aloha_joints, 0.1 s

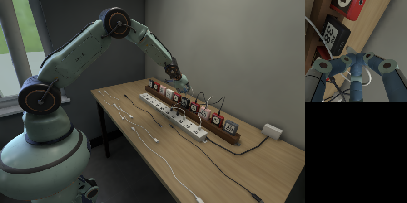R joints 5 41 85 35 11 -35, 735 -41 166, 66 5 -75, 75 -7 65, 0, tips 0 -8 147, 7 3 147, -5 3 147. Torso joints 314. Base. Camera 28 -621 556, 53 70 -48, 81 -59 3
[0.092, 0.711, 1.478, 0.616, 0.195, -0.604, 0.00, 0.000, -0.008, 0.147, 0.007, 0.003, 0.147, -0.005, 0.003, 0.147, 0.314, 0.000, 0.000, 0.000]

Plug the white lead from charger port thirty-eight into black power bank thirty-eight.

[0.090, 0.734, 1.455, 0.539, 0.183, -0.507, 0.00, 0.000, 0.000, 0.143, -0.002, -0.001, 0.142, 0.003, -0.001, 0.142, 0.314, 0.000, 0.000, 0.000]
